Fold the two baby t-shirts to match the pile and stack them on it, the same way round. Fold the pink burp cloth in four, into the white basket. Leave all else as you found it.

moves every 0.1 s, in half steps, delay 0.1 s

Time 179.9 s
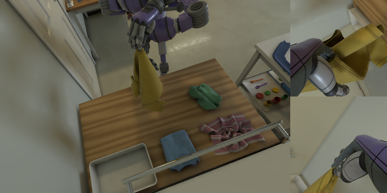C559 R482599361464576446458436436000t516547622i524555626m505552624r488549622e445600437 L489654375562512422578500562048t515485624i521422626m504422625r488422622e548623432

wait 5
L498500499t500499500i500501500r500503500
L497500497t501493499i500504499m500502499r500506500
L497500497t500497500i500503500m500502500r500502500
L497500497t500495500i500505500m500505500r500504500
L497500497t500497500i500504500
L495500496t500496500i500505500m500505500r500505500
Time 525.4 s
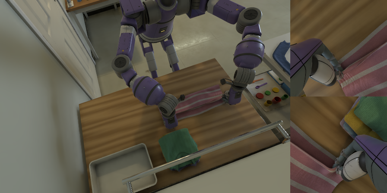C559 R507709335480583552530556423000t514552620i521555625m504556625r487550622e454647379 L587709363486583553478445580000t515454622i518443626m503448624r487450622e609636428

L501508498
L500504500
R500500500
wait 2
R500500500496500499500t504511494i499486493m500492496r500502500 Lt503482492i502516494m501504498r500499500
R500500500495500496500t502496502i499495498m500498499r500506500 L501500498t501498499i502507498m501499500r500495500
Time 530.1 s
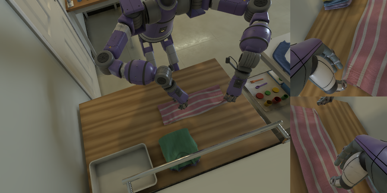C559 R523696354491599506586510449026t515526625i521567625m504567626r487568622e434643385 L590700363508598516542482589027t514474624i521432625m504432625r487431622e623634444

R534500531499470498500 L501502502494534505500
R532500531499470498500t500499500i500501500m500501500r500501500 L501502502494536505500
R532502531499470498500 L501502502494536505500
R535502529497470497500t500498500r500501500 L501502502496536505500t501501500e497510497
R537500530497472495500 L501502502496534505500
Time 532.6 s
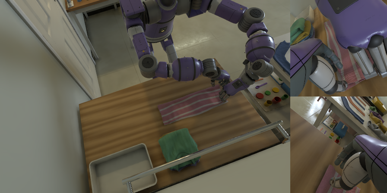C559 R582705384502600494595500531030t514524625i521569625m504569626r487570622e485653382 L589704364500600500594500535029t515476624i521431625m504431625r487431622e620645441

hold
R502502501 L502502501
R506504502502500501500 L504506501499502502500
R510508503 L506512502
R511512503501500502500 L505516504499500502500
R510518501501500502500 L503518503499500502500
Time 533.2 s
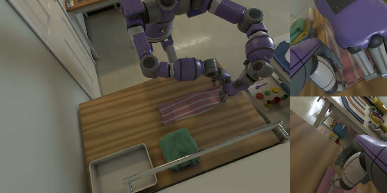C559 R583706385502600494595500531030t514524625i521569625m504569626r487570622e487654383 L590706364499600500594501535029t515476624i521431625m504431625r487431622e620646441

R508520502 L504520501
R504520501502500501500 L502518499
R502518501 L500516500
R501514498 L500512500
R500510500 L500508500
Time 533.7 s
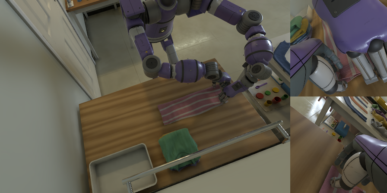C559 R585711385500600496595501531030t514524625i521569625m504569626r487570622e489656384 L590711364498600499594502534029t515476624i521431625m504432625r487431622e620649441

L500506500m500499501
R500502500 Lm500497501
Lm500499500
R500500500
hold
R500502500 L500502500
R500504500 L500504500
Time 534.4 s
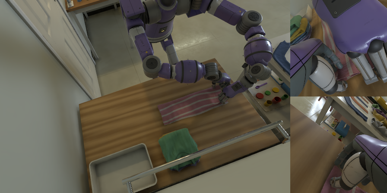C559 R585712385500600496595501531030t514524625i521569625m504569626r487570622e489657384 L590711364498600499594502535030t515476624i521431625m504431625r487431622e619650441

R500506500 L500508500
R500508500 L500508500
R500508500 L500508500
R501508498 L500508500
R501508498t501500500 L500508500
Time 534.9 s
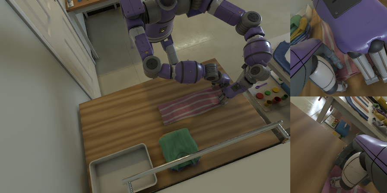C559 R585713385500600496595501532030t514524625i521569625m504569626r487570622e489658385 L590713364498600499594502534029t515476624i521431625m504431625r487431622e619650441

R501510498i500501500 L500508500m500499501
Rt500502500i500499500m500499500r500499500 Lt500499500r500503500
R498510499 L500510500t500491498i499504499m500501500r500504500
R498508499t500503500 Lt500498500i500499500m500499501r500502500
Lt501490498i500504499m500501500r500502500
Rt501503500 Lt501485496i500508498m500503500r500502500
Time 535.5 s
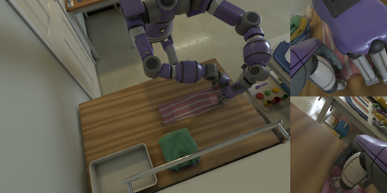C559 R585713385500600495595501531029t515524625i521568625m504568626r487569622e490658385 L590713364498600499594502534022t515471623i521433624m504433624r487434622e619651441

Lt502483495i499510498m500504500
Rt501504499i500498499m500499499r500495500 Lm500504500r500503500
R498508499t501509498i500495499m500497499r500493500 L502508501t500500501i500502501m500502501r500503500
R498508499t501515496i500492498m500495498 Lt500500501i500503500m500502501r500504500
R498508499t502524492i499488497m500493498 L502508501t499501501i500502500
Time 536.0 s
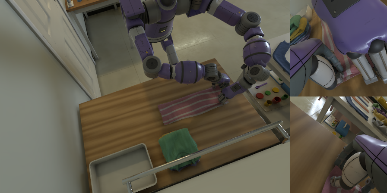C559 R584713385500600495595501531024t515527624i521566625m504567625r487565622e489658385 L589713364498600499594502534002t517457620i520441623m504438623r487437622e619651441

Rt503526489i499486495m500492497 L502510501t499503501i500501500r500503500
R499506498t502516494i500491497m500494499r500499500 Lt499505502i500499500m500500501r500503500
R499506498t501505499i500495499m500498500r500498500 Lt499507503i500498501
Rt501499501i500498500m500501501r500497500 Lt499506502i500497501
R500508500t500496502i500498500m500501501r500497500 L503508503t499506502m500498502
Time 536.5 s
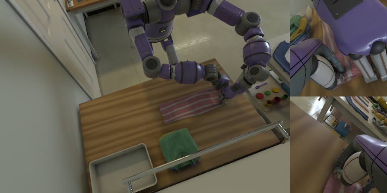C559 R584714385501600496595501531000t516546619i521558623m504558623r487561622e489658385 L589713364498600499594502534005t516460622i521442624m504439623r487442622e619651440

R500510500t500494503i500499501r500497500 Lt499506502
Rt500495503i500501501m500501501
R496510499t500493503i500503502m500502501r500502500 L502510501t500504501i500498501r500497500
R495510496t500491503i500505502m500502501r500504500 Lt500501501i500497501m500498501r500498500
R495510496t500490503i500505502m500502501r500505500 L499510502t500497499i500499500m500499501r500499500
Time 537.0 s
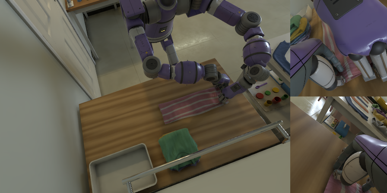C559 R585714385501600496595500531003t515541622i521557624m504561624r487559622e489658385 L589713364498600499594502534010t515465623i521440624m504439624r487441622e619651440

Rt500490503i500506502 Lt501492498i500502499m500500501r500501500
R496510499t500489503 Lt501493498
Rt500493502i500503501m500499500r500499500 Lt501489497i500505499m500501500
R497510497t500493502i501503501 Lt501486495i500508498m500503500
R495510496t500497501i500501501m501500500r500495500 L502510501t502480490i500512495m500505498r500501500
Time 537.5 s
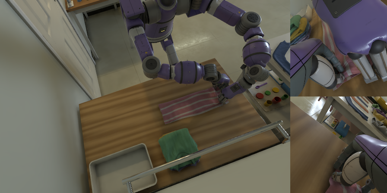C559 R584713385501600496595501532010t515536623i521560625m504562625r487562622e489658385 L589713364498600499594502535002t516458622i521441624m504440623r487441622e619651441

Rt501504499i500498499m500499499r500495500 Li500513496m500505499r500502500
Rt501512496i500493498m500497499r500495500 L499510502t502485493i499511496
R496510499t502518493i500489496m500495498 Lt502488495i499510497m500503500
Rt502518492i499489496m500495498 Lt503484493i499512496m500505499r500501500
R496506499t504523488i499486494m500493497 Lt503485493r500502500
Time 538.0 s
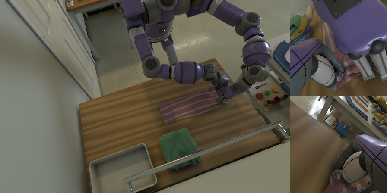C559 R584714385501600496595501531000t515543621i521556624m504559624r487556622e488658385 L589713364498600499594502535000t515453620i521443624m504443623r487443622e618651440

R496508499t504521489 Lt503481490i499515494m500507498
R497508497i499486494 L499510502t503481491i499514494r500502500
R496508499t504515493m501494498r500499500 Lt503486494i499511496
Ri499487495 Lt503488495i499510496m501504499r500501500
Rt504515492m501494498r500498500 Lt504483491i499514494m501506498r500502500
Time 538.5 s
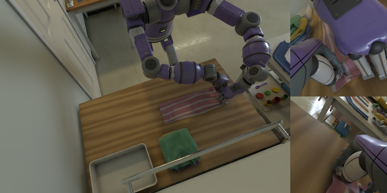C559 R583714385501600496595501531000t514551618i520554623m504557623r487555622e488659385 L588713364498600499594502535000t515450620i521446624m504445623r487446622e618651440

Rt505516491i499486494m501493497 Lt505481489i499515493
R498510499 L500510500i499516493m500506497
Ri499485494
Li497515493
Rm500492497r500499500 Lm501506498
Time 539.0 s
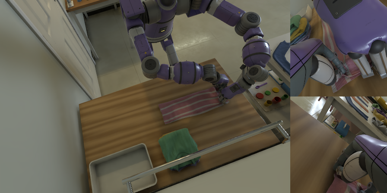C559 R583713384501600496595500531000t514552618i521554624m504557624r487554622e488658385 L588713363498600499594502535000t514446618i523448623m504446623r487448622e618651440

Lt504484491
Rt505516491
Rt505517491r500499500
Ri498485493
Rm501492496
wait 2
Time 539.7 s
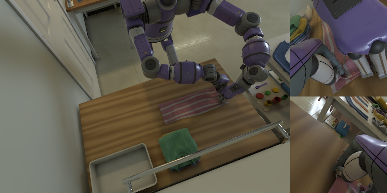C559 R583714385501600496595500531000t512551619i518554624m503557625r487553622e488659385 L588713364498600499594502535000t513447619i520448623m504446623r487448622e618651440

R498510499
Rm501489495
hold
L502508501
L502506501m501506498
L502502501502500501500t505490495i500510496m501504499r500499500
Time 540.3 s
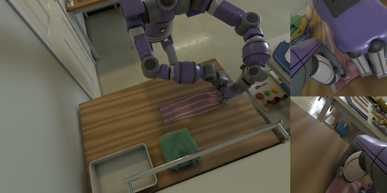C559 R583713384501600495595500531000t510552618i517553624m503559626r487552622e487658384 L588713364498600499594502535000t513447619i520448623m504446623r487448622e618651440

L502500501t503504502i500502500m501500501r500496500
L502496501499500502500t502518506i500493502m500494502r500492500
L502492501i500495502m500496502r500495500
L502490499499500502500t501521505i500491501m500490502r500492500
L502488499t501508502i500498500m500498501r500499500
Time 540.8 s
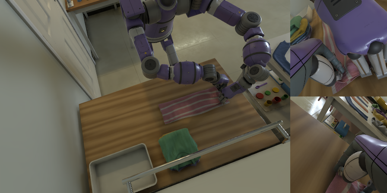C559 R583713384501600495595500531000t509552618i517552623m503558625r487552622e488658384 L588712364497600499594503535000t514458623i521442626m504442625r487441622e619651441

L502490499499500502500t500508501i500494500m500495500r500494500
L502492501t500501500i500499500m500500499r500499500
L500496500499500502500t500506500i500494500m500494500r500494500
L500496500t500509500i500492500m500491500r500492500
Lm500492500
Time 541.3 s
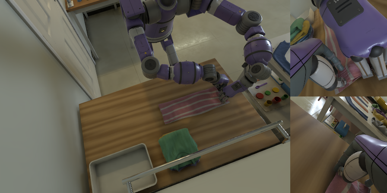C559 R583713384501600495595500531000t509552618i517552623m503558625r487552622e488658384 L589710364496600498594504535018t515469625i521436626m504437625r487436622e619650441

hold
hold
hold
hold
L499502498t500499500m500501500
L497502495t500498500i500502500m500502500r500501500
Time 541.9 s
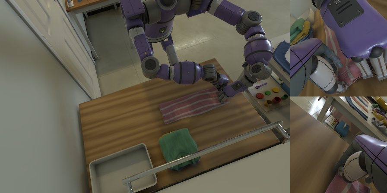C559 R583713384501600495595500531000t509552618i517552623m503558625r487552622e488658384 L588709364496600498594505534034t515478625i521429626m504429625r487428622e619650441

L495502494
L495502494501498498500r500502500
L495504494
L497506495
L499508498
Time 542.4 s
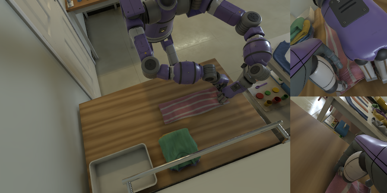C559 R583713384501600495595500531000t509552618i517552623m503558625r487552622e488658384 L587710363497600499594504535030t515476625i521431626m504431625r487430622e619650440

L499508498
L501508498
L500506500
L500504500
hold
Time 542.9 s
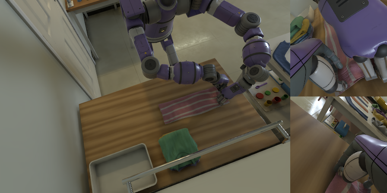C559 R583713384501600495595500531000t509552618i517552623m503558625r487552622e488658384 L587712362496600499593504535030t515476625i521431626m504431625r487430622e618651440

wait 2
L500502500
L500504500502502501500
L500508500
L499510498
L499510498
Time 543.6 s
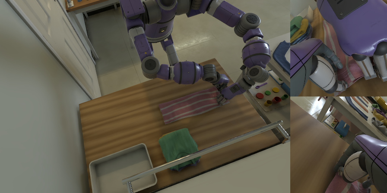C559 R583713384501600495595500531000t509552618i517552623m503558625r487552622e488658384 L587713362496600499594504535030t515476625i521431626m504431625r487430622e617652439

L500512500
Lt500499499
hold
L500510500
hold
Li500500499
Lt500498500
Li499500499
L500508500499500502500t500499500r500501500
L500510500499500504500t500495500i500503500m500502500r500505500
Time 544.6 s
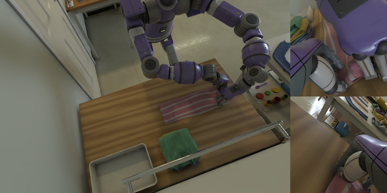C559 R583713384501600495595500531000t509552618i517552623m503558625r487552622e488658384 L587713362497600499594504535030t515476624i521431625m504431625r487430622e617652439

L502510501498500506500t501490498i500506499m500503499
Lt501486497i500508499m500504499
Lt502484496i500509498m500505499r500503500
L498508499t501491498i500505499r500503500
R498510499 L500508500499500502500t501493499i500505499m500504500r500503500
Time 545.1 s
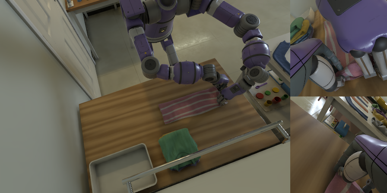C559 R583713384501600495595500531000t509552618i517552623m503558625r487552622e488658384 L587713362494600498594506534011t516463621i521438624m504436624r487436622e617653439

L500508500t501497499i500504499r500503500
L500510500501500502500t501496499i500505499m500502500r500503500
L498510499501500502500t501498500i500504500r500503500
L500510500499500502500t501494499i499506499m500502500
L500510500499500502500t501494499m500502500
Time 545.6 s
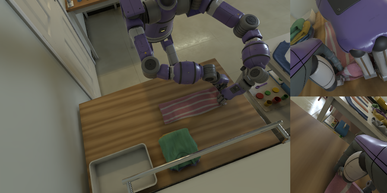C559 R583713384501600495595500531000t509552618i517552623m503558625r487552622e488658384 L586713362491600497593509534006t515462622i521441624m504439624r487441622e617654440

L500512500499500502500t502489496i499508497m500504499r500502500
L500510500499500502500t502491497i500506498
L499510502499500502500t502488495i500508497m500505499r500502500
L500510500501500502500t502487495i500508497
L500512500501500502500t503481491i499513495m501506498
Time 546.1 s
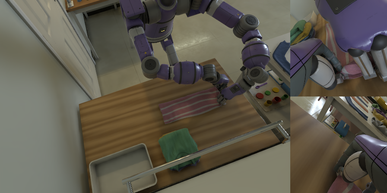C559 R583713384501600495595500531000t509552618i517552623m503558625r487552622e488658384 L586714362489599496593511534001t515458621i521443623m504442623r487444622e617654440

L500512500499500502500t503480491m501507498
L500510500499500502500t503479490i499514495r500501500
Lt503478490i500515495m500507498
L498512499501500502500m500508497
Lt503477489i500516494r500501500
